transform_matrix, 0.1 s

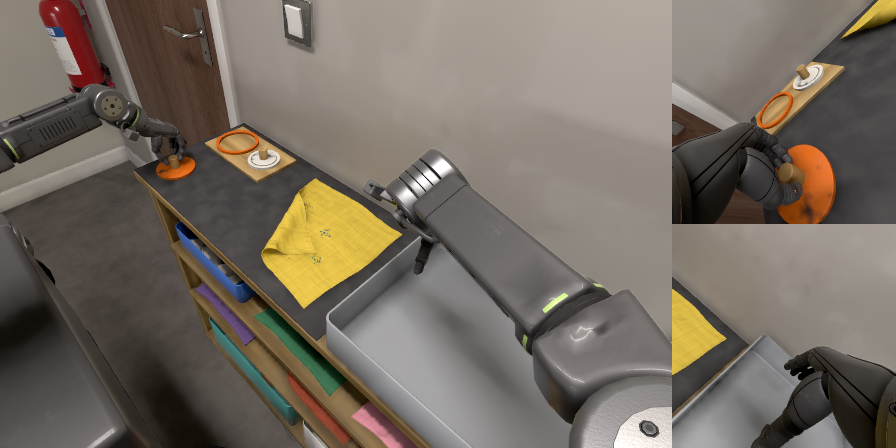R 557 -113 962, 0 0 -100, 100 0 0, 81, tips 13 -10 103, 18 89 104, 3 90 105, -11 90 102, -24 88 86. L 458 575 839, 0 0 -100, -100 0 0, 24, tips 13 -20 104, 18 -56 106, 4 -57 105, -10 -56 103, -23 -58 92. Base. Camera 154 -286 1402, 52 50 -69, 71 -71 1
right matrix: 0.000 1.000 -0.001 0.557 1.000 0.000 -0.002 -0.113 -0.002 -0.001 -1.000 0.962; gripper: 0.081; thumb: 0.013 -0.010 0.103; index: 0.018 0.089 0.104; middle: 0.003 0.090 0.105; ring: -0.011 0.090 0.102; little: -0.024 0.088 0.086
left matrix: 0.002 -1.000 0.003 0.458 -1.000 -0.002 0.002 0.575 -0.002 -0.003 -1.000 0.839; gripper: 0.024; thumb: 0.013 -0.020 0.104; index: 0.018 -0.056 0.106; middle: 0.004 -0.057 0.105; ring: -0.010 -0.056 0.103; little: -0.023 -0.058 0.092
base: 0.000 0.000 0.000

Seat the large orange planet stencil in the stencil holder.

right matrix: 0.000 1.000 0.000 0.557 1.000 0.000 0.000 -0.113 0.000 0.000 -1.000 0.962
left gripper: 0.016; thumb: 0.013 -0.023 0.104; index: 0.018 -0.049 0.105; middle: 0.004 -0.052 0.105; ring: -0.010 -0.050 0.103; little: -0.023 -0.053 0.092
